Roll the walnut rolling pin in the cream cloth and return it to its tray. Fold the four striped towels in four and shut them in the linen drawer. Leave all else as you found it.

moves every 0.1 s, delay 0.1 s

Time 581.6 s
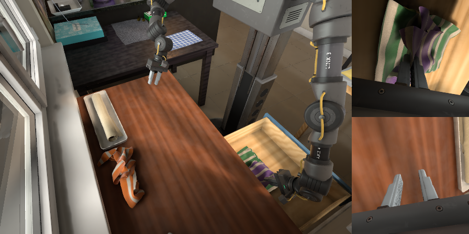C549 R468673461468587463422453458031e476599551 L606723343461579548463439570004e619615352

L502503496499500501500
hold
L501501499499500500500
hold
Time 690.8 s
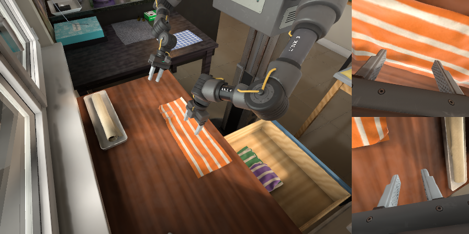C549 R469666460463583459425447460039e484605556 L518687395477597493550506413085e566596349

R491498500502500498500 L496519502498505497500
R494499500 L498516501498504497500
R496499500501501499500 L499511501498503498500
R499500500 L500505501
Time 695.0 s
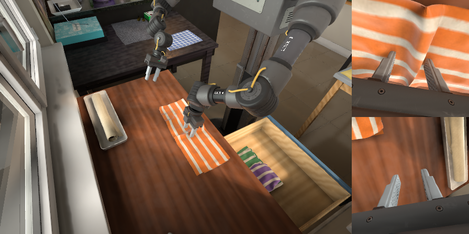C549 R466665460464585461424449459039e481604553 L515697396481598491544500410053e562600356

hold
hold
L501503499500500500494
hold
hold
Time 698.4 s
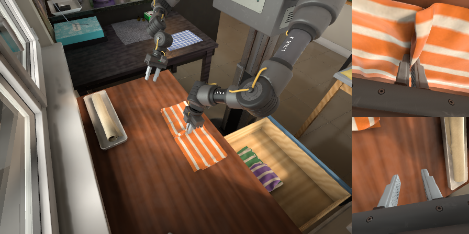C549 R465665460464585461424449459039e481604553 L515696396480598492543501410006e562599355

hold
hold
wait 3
L501500500
L501496500
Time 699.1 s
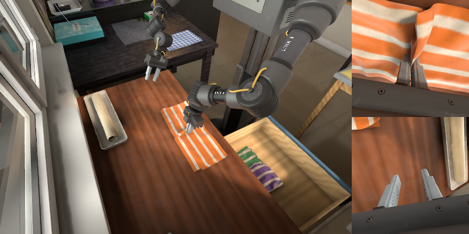C549 R466665460464585461424449459039e481604553 L515696396480598492543501410004e562599355

L500492499
L499486500
L500482500
L500479500
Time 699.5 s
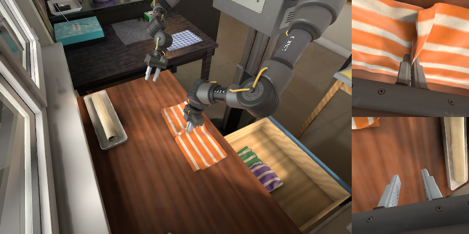C549 R465665460464585461424449459039e481604553 L515692396480598492543501410004e562598354

L500479500
L500479501
L500481500
L499484500
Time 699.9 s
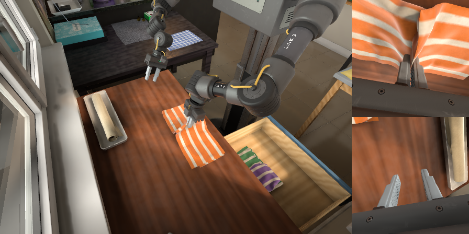C549 R465665460464585461424449459039e481604553 L515684396480598492543501410004e561595352

L500488500
hold
hold
hold
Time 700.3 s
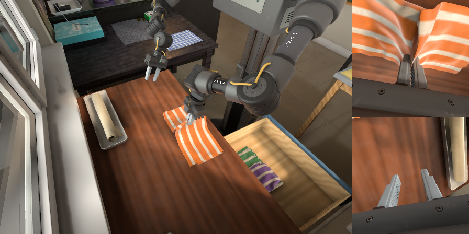C549 R465665460464585461424449459039e481604553 L515680396480598492543501410004e560592351

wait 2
L500495500501499500500
L500489500503499501500
L500481499505499501500
L501476499506499502500
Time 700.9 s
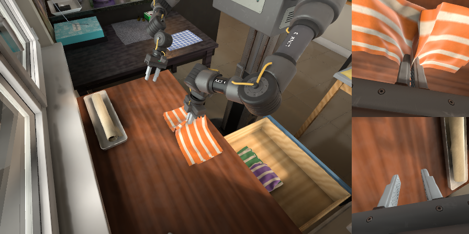C549 R465665460464585461424449459039e481604553 L515677396480598494544503410004e560592350

L501471499506499502500
L501468499506499502500
L500468498506499502500
L501471499507499502500
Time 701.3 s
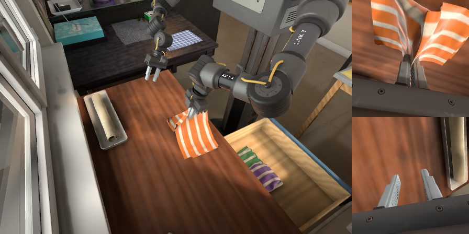C549 R465665459464585461424449459039e481604553 L516665395477597501545512412004e563586344

L501473498507500502500
L502475497508501502500
L504475496508501502500
L505475495509500502500
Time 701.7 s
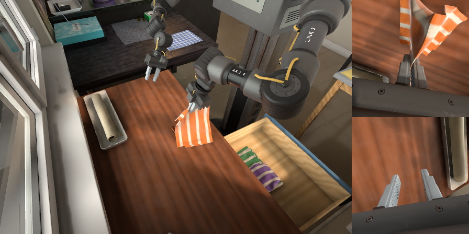C549 R465665460464585461424449459039e481604553 L516654394474596511545522413004e567580338

L506475495509500502500
L507476494509501502500
L508478494509501502500
L509482493509501502500
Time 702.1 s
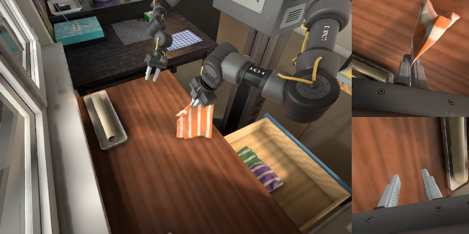C549 R465665460464585461424449459039e481604553 L519644392471593523543534416004e576576331

L510487493509501502500
L511490492509501502500
L514494492508501502500
L516497492507501502500
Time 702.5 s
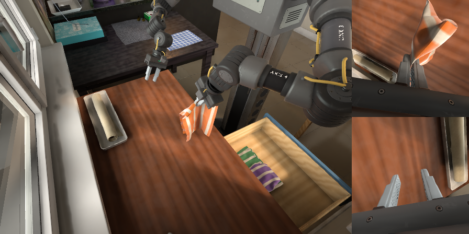C549 R465665460464585461424449459039e481604553 L523639389469589534541545421004e588573326

L521498492507501502500
L526498491508502501500
L531498490508502501500
L534499490507502501500e544488494
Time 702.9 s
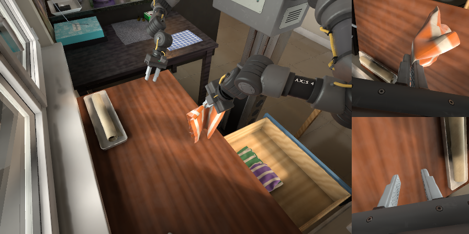C549 R465665460464585461424449459039e481604553 L532638385468585543539553425004e602572323

L536499491507501501500
L538499492507501501500
L539499494507502501500
L540499494507502501500
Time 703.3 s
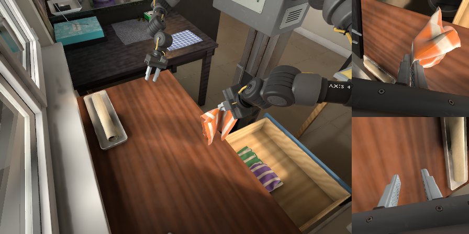C549 R465665459464585461424449459039e481604553 L546638382468580551537560429004e621567321

L541499495506502501500
L540499497506501501500
L538500499505501501500
L536500501505501500500
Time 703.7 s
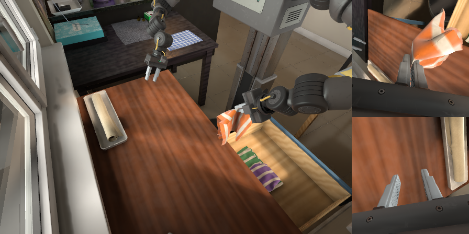C549 R466665459464585461424449459039e481604553 L563638380468574559534567434004e637561322

L535501504504501500500
L536503506
L537505507501500501500
L539507508501500501500
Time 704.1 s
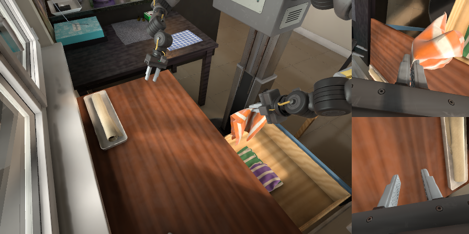C549 R465665460464585461424449459039e481604553 L577638381468572562533570436004e648554325

L538509510
L536511511502500500500
L532513511
L528513511
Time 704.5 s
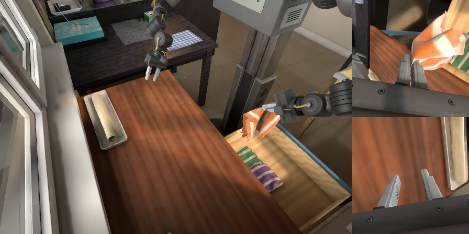C549 R466665460464585461424449459039e481604553 L590642385468571563533571437004e656548328

L524515511
L521518511499500500500
L520522511498500500500
L519525512498500499500
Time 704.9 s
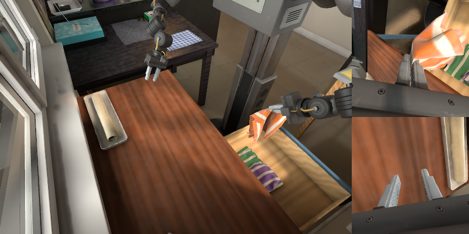C549 R466665460464585461424449459039e481604553 L601649390468571563533571437004e657548329

L518527511498500499500
L516527510498500499500
L515525508498500499500
L512522507498500499500
